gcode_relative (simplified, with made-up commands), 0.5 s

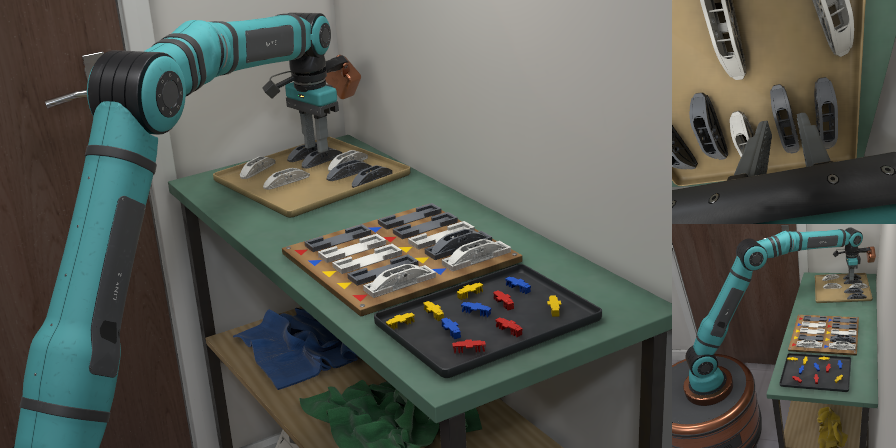R 754 563 46, 0 0 -100, -24 97 0, 31. Camera -30 -1305 761, 36 84 -40, 90 -43 -9

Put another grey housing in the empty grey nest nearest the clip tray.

G91 G1 X-0.3 Y0.7 Z-12.1
